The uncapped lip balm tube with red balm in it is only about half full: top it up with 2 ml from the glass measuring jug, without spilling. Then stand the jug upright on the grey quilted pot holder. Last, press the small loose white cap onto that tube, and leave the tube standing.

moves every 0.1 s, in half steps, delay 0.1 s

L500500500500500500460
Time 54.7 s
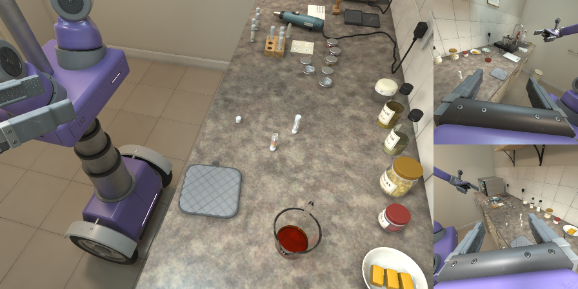C550 R440567331568518571573488433094e363529348 L471577451518524405402494480094e398522503

R514514496500504502500 L505510495502498502460
R537534491499510504500 L514528486506496501460
R561554487499516508500 L523548475510494503500
R576568483499520510500 L533562470513490504465
R582576482499522512500 L536572465515488504500
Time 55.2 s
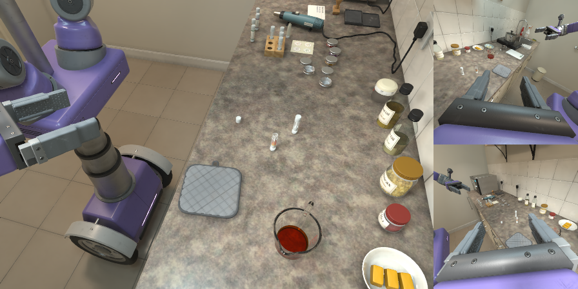C550 R449576329573522565568491427094e365531345 L475585448521529407403494477059e401523503

R584578480497522512500 L536574465517488504500
R584578480497524512500 L536574465517488506500
R584578478497524510500 L536574465517488506500
R584580478497524510500 L536574465517488504500
R584580478497524512500 L536574465517488504500
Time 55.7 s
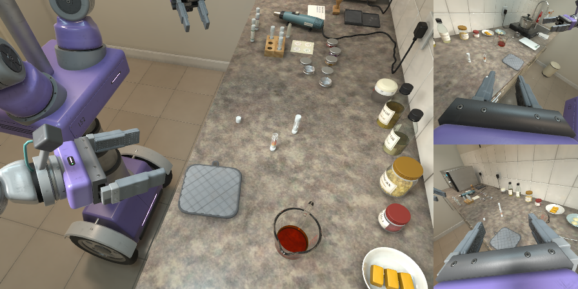C550 R472597323582531549552496415094e373539336 L485605438529544415406494465045e415526503

R584578478497524512500 L538574467517488504500
R584578480497524512500 L538574467517488504500
R582580480497526512500 L536574465517488504500
R582580478497526510500 L536572465517488506500
R582578476497524510500 L534572468517488506500
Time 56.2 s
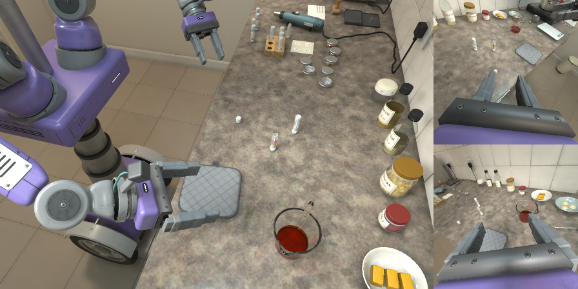C550 R494618318586541530533499406094e387551329 L495625429535557426411496455045e431534500

R582578476497524512500 L536572467515488504500
R582578478499524512500 L536572467515488504500
R582578478499524512500 L535570470517490504500
R572570479497522510500 L529558472514490502500
R557554485497518506500 L522544479510492503500
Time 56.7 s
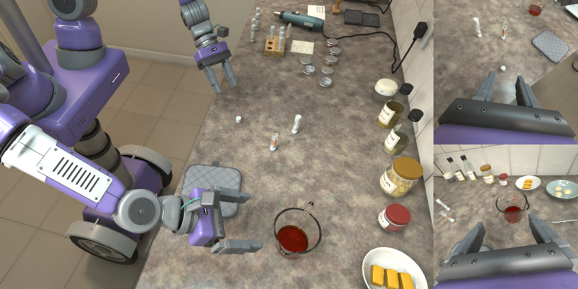C550 R516639313586550512513501401094e405567328 L504644420539569439416499446045e447544490

R535532490499512504500 L513524488
R513512494 L506508497502498500500
L502500502
hold
R500500498
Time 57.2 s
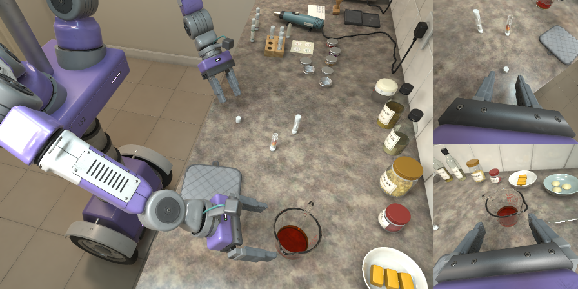C550 R522645311585553505506500400094e414574331 L506649418540571442418500443045e450547481

hold
hold
R508508499
R520522500
R538538501
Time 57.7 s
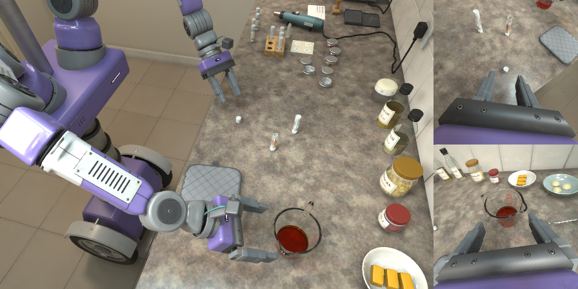C550 R523646311585553505506500400094e414575332 L506649418540571442418500443045e450546481

R557548501500502500500
R559548501
R551536502
R538524499
R528518501
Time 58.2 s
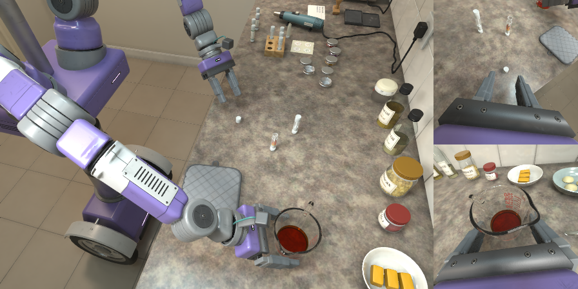C550 R537657311585553505506500400094e427592340 L507649418540571442418500443045e450546481

R516510502
R508504501
hold
R500500500500500500460
R500500500500500500460
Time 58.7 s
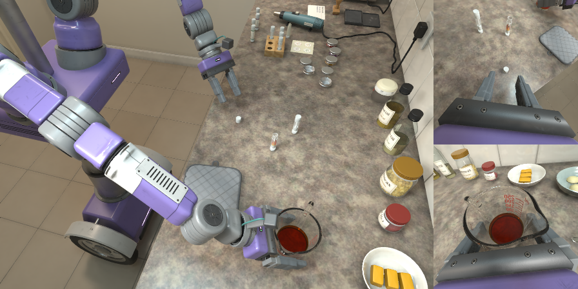C550 R540659312585553505505500400094e430600344 L507649418540571442418500443045e450546481

R500500500500500500460
hold
hold
R500500500500500500460
R500500500500500500490
R500500500500500500490
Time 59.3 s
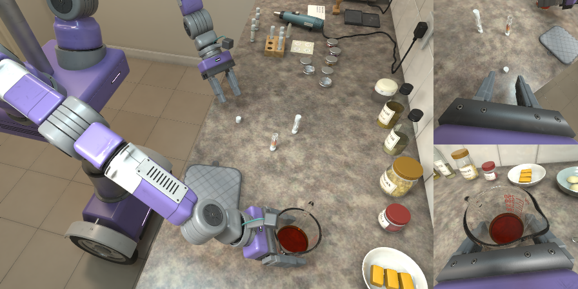C550 R540659312585553505505500400087e430600344 L506649418540571442418500443045e450546481

R500500500500500500490
hold
hold
hold
hold
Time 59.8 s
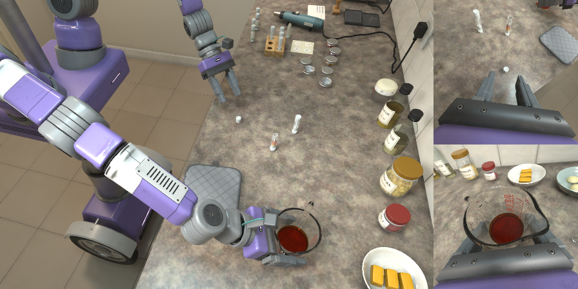C550 R540659312585553505505500400087e430600344 L506649418540571442418500443045e450546481

hold
R488494499500496500500
R476486499500490500500
R462478499500482500500
R450476500500476500500
R437482500500472500500
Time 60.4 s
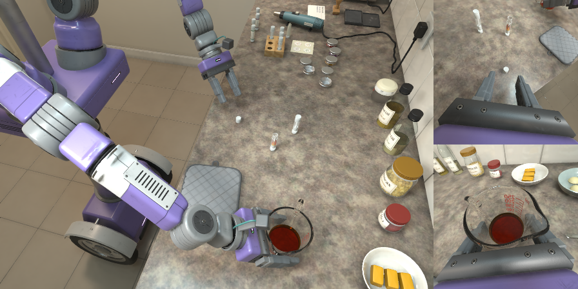C550 R534657312583554513515500401087e427594340 L507649418540571442418500443045e450546481

R429490499500470498500
R427496499500470498500
R427496499502468500500
R427496499500468500500
R427498499500468500500
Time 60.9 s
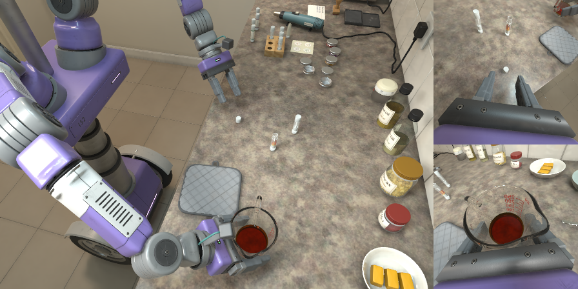C550 R515655311577553535542500409087e418588331 L507649418540571442418500443045e450546481

R427498499500468500500
R427498497500468500500
R429500499502470500500
R432506500502472500500
R441512499500476500500
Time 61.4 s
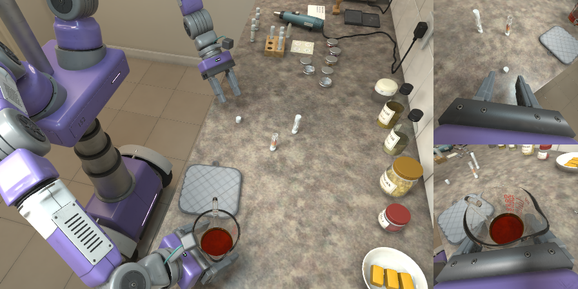C550 R496656311564553555566500424087e412590326 L507649418540571442418500443045e450546481

R453514498500480500500
R468514498500486500500
R480510500502492500500
hold
hold
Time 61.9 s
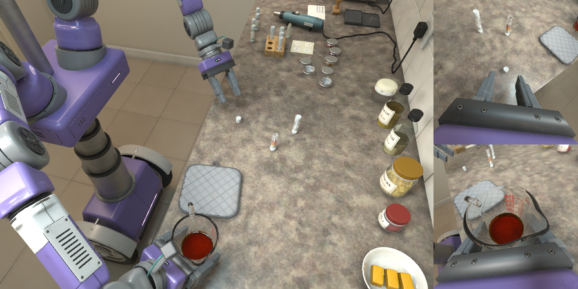C550 R486659310556553564575500434087e409595324 L507649418540571442418500443045e450546481

hold
R500500500
R500502500500500500510
hold
hold
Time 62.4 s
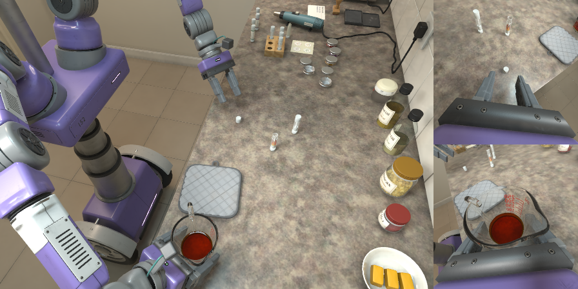C550 R486659310556553564575500434087e409595324 L506649418540571442418500443045e450546481

hold
R498500498
R486488486
R472474467
R453456449498502502500
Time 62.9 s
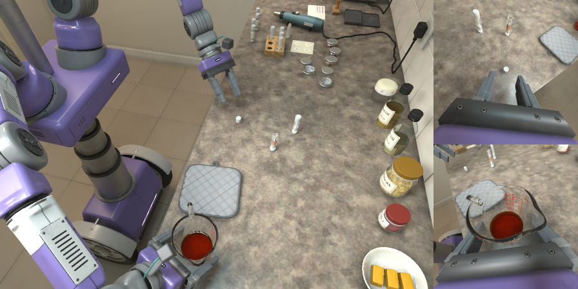C550 R483657307556553564575500434094e408595323 L507649418540571442418500443045e450546481

R445444442496504502500
R448444456493514507500
R457450477490524513500
R467456492488528516500
R474462501488530516500
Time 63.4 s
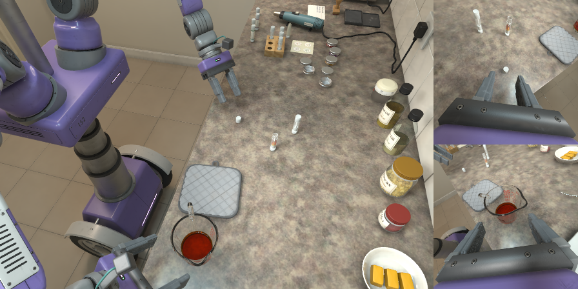C550 R472644298559561553566501425094e399578321 L506649418540571442418500443045e450546481

R485470512490534515500
R494476519492536515500
R501482524494536513500
R503482526496536513500
R505484526495536511500
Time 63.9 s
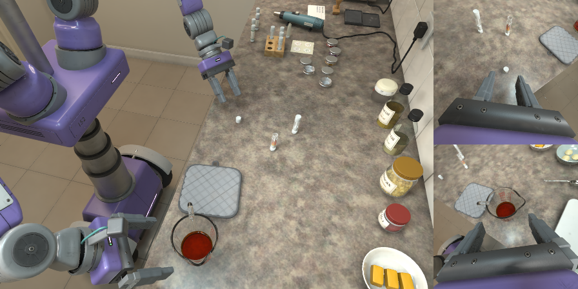C550 R469637302564572527538501408094e392552330 L506649418540571442418500443045e450546481

R507486525497536508460
R509490523497536508460
R510494519499536506460
R512496517500538504463
R512498517500538504500
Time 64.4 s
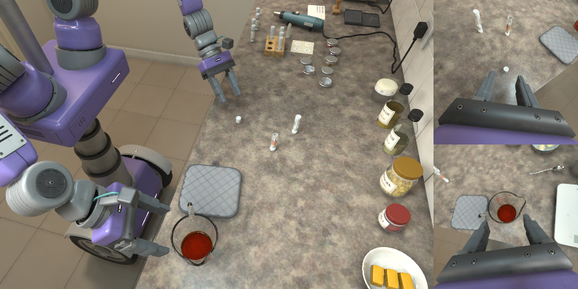C550 R471634308563577503505500400066e390540340 L507649418540571442418500443045e450546481

R512496517500538502500
R512496517500538502500
R510498517498538500500
R508500517498538500500
R504500520498538498500
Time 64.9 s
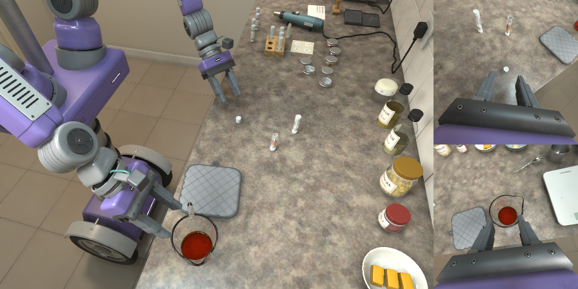C550 R474633312559578481469500405050e392535347 L507649418540571442418500443045e450546481

R503500522498538496500
R498502520497538494500
R500504520495538495500
R501504522495538495500
R501502524495538495500
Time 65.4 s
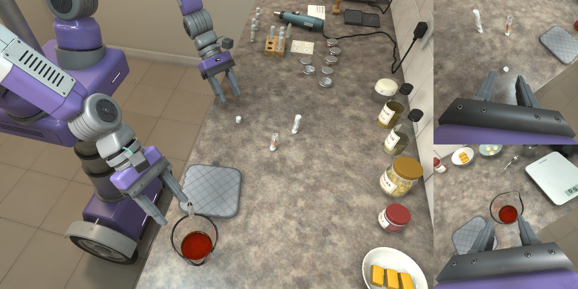C550 R475634318551575458438499422050e393535349 L506649418540571442418500443045e450546481

R503502524495538495500
R505504524493536495500
R509504525493536495500
R512504529492538497500
R514506529492538497500
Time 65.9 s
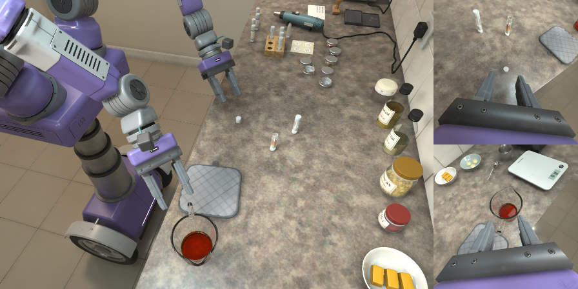C550 R476634325537570439415500448050e403537353 L506649418540571442418500443045e450546481

R514506529491536495500
R511504525492530497500
R508504519494524497500
R503502512498514498500
hold
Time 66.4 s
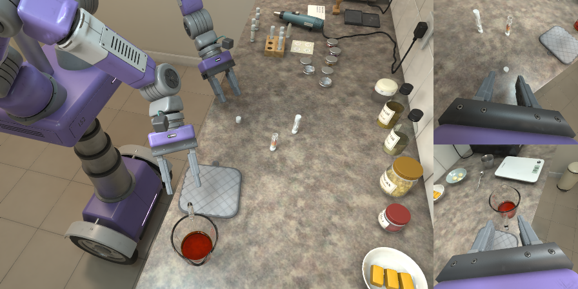C550 R479636331520564426403500474050e416544360 L507649418540571442418500443045e450546481

hold
hold
R501514496498500500500 L507512491
R503530490 L512524480
R506548483496502499500 L518536470
R506558479 L522540465
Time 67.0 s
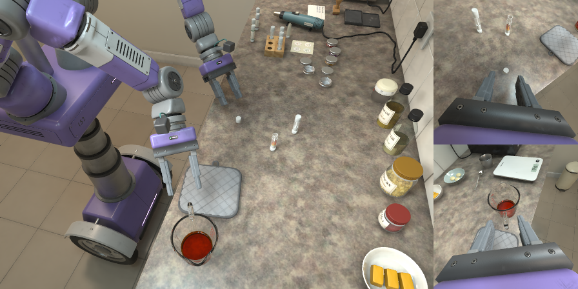C550 R479640330519564425403500475050e421548360 L508652415540571442418500443045e454550477

R505564475496502499500 L520538467
R507560473 L515532474
R507548475 L512524480
R506532479 L508518487
R502522484 L505508493
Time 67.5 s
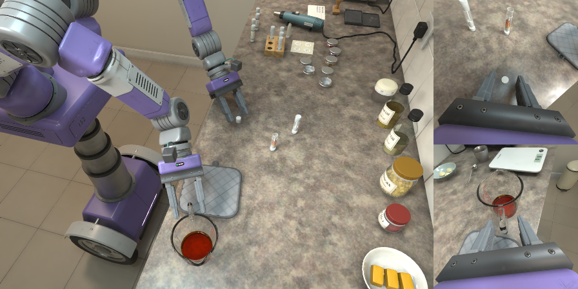C550 R481654324519562423403500476050e427557358 L513661408540571442418500443045e458557471

R502516486
hold
hold
R500500500
R500500500498500500460 L500500500500500500465
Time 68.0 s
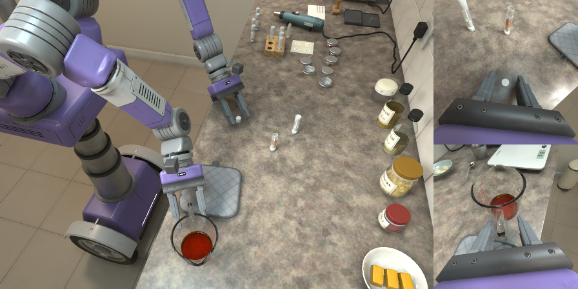C550 R481658321519562424403500476050e428560357 L513662407540571442418500443045e458558470

R500500500498500500460
R502500500500500500460
hold
R500500500500500500460
R500500500500500500469
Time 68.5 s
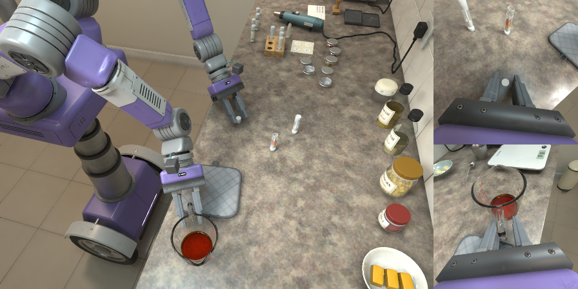C550 R481658321519561423403500476024e428561357 L513662407540571442418500443023e458558470

hold
hold
hold
R500500500
hold
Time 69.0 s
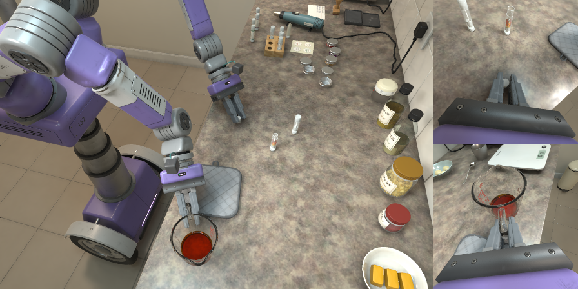C550 R481658321519561423403500476016e428561357 L513662407540571442418500443016e458558470

hold
hold
hold
R500486500 L506486497498502500500
R500472502 L510472497494506499500
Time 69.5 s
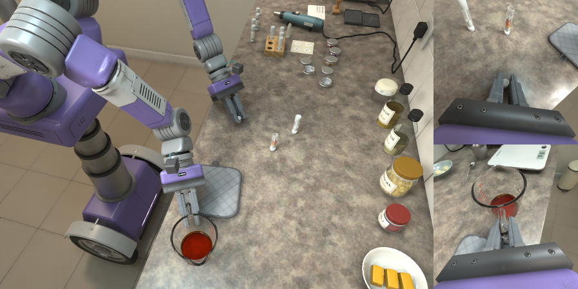C550 R481658321519561423403500476016e428561357 L513662407540571442418500443016e458558470

R500460504498496498500 L516476496492510497500
R499458510498490498500 L522486495489514495500
R501460510498490500500 L526490495487514494500
R502466514498486500500 L538486497485516490500
R503472522498478500500 L543488493483520490500e515540508
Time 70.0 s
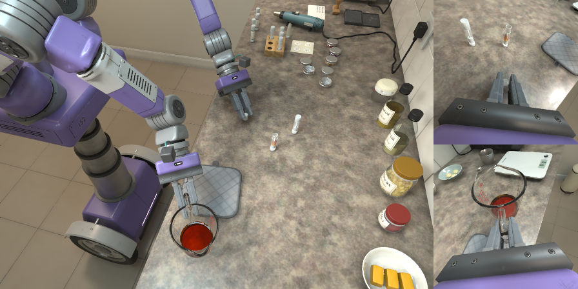C550 R482648323524562425405500470016e423553357 L519656406536564432412499452016e462565485

R501478526498472498500 L537494491483522492500e514532484
R501482528498470498500 L527498493487518494500
R501484528498470500500 L518498498491512495500
R502484530498470500500
R501484528498470500500
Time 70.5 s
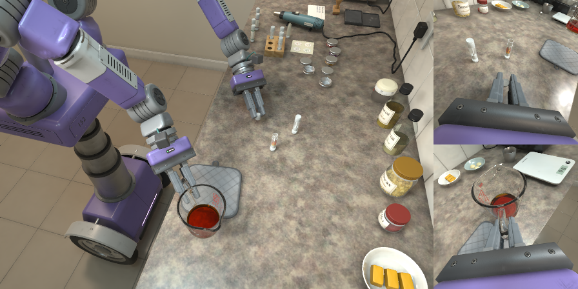C550 R482643330543561434416500446016e417546357 L527655404528553420406500466016e465573484

R501484526498472498500
R501486522498478498500
R500490516500484498500
R499494510500490500500 L500500500
hold
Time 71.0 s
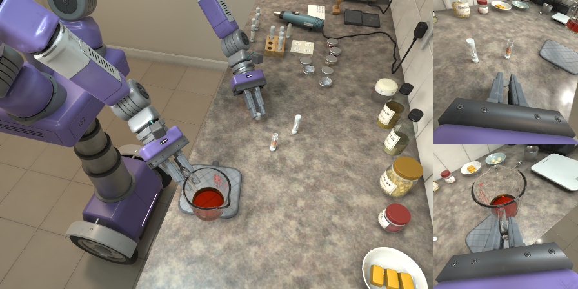C550 R482641336556561445430500429016e411542356 L527655404529553420406500466016e465574484

R500498502498500498500
hold
hold
R502496504498496500500
R505496509500490502500
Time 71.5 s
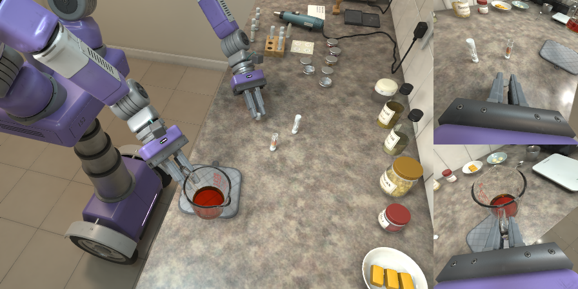C550 R482641337556561445430500428016e411542355 L527655404529553420406500466016e465574484

R510496517500484504500
R513498521501478506500
R515498526501474508500
R516498528501472510500
R518496530501470510500
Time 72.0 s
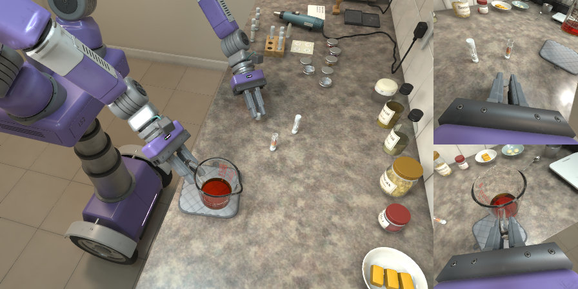C550 R485641342562566457445497416016e409540355 L527655404529553420406500466016e465574484

R518498530501470510500
R516498532501470510500
R516498532501470510500
R516496532501470510500
R516496530501470510500
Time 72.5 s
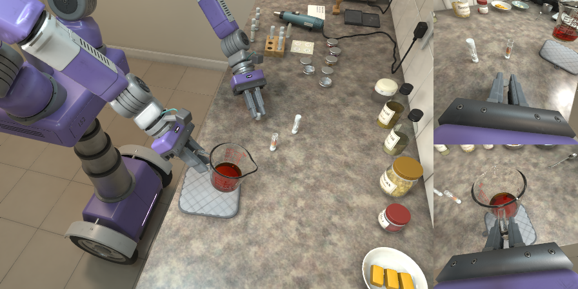C550 R490641351563575479475494403016e407538357 L527655404529553420406500466016e465574484

R516496530503472510500
R516498530503472510500
R516498530501470510500
R514496531501470510500
R514496531503472510500
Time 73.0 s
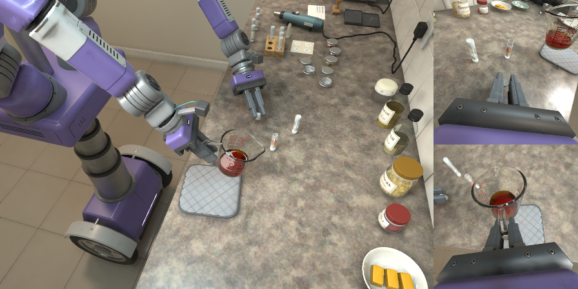C550 R494641358558581496501495400016e410537362 L527655404529553420406500466016e465574484

R516494530503472510500
R518494530501472512500
R520494528500476516500
R521492526498480520500
R525488523497484525500
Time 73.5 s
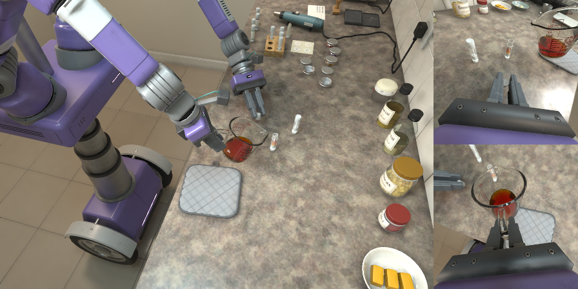C550 R499640367542590512528499404016e420539380 L527655404529553420406500466016e465574484

R526486517493490527500
R524486513491494527500
R522486511491498525500
R521486507493500521500
R517488506494500517500
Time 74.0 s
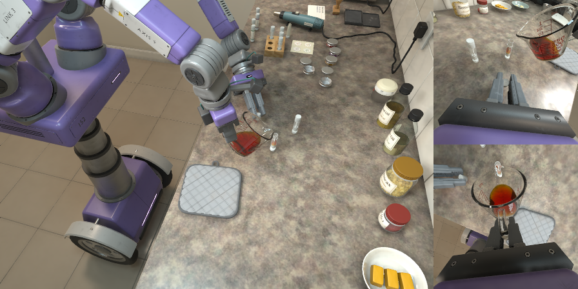C550 R505637371519598507533500406016e429548391 L527655404529553420406500466016e465574484

R510490503495500511500
R506494501499500504500
hold
hold
hold
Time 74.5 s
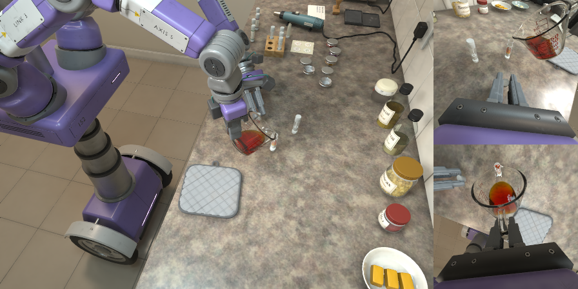C550 R507636371511599504533500406016e433554393 L527655404529553420406500466016e465574484

hold
hold
hold
hold
hold
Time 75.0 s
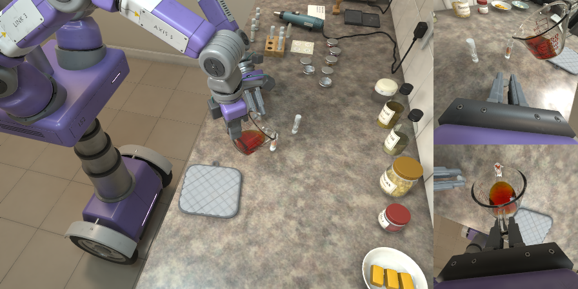C550 R507636371511599505533500406016e433554393 L527655404529553420406500466016e465574484

hold
hold
hold
R502494502499500504500
R504490501495500509500
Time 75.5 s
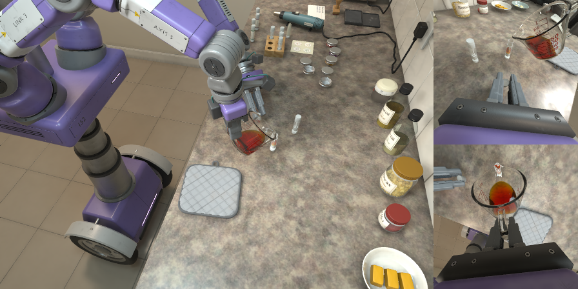C550 R507636371510599504533500406016e434555393 L527655404529553420406500466016e465574484

R504490501495500509500
R504492501497500508500
R504492500497502508500
R504492500497500506500
R504492501499500504500
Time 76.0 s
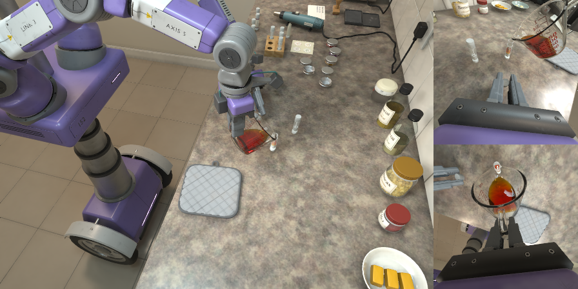C550 R508634371502600500533500405016e436560393 L527655404529553420406500466016e465574484

R502494502
R500494500500500500500
hold
hold
R500498502
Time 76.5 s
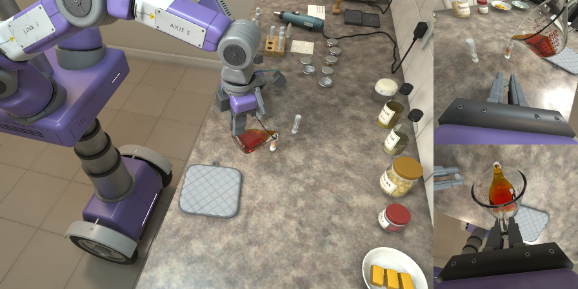C550 R508633371500600500533500406016e437562393 L527655404529553420406500466016e465574484

hold
hold
hold
hold
hold
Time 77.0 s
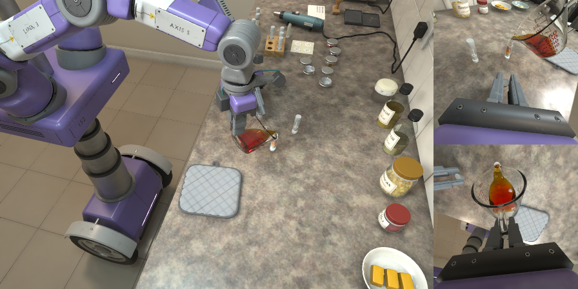C550 R508633372500600500533500406016e437562393 L527655404529553420406500466016e465574484

R500498500
R498502498501500494500
R496506499505500489500
R494506499506500485500
R494508499506500483500
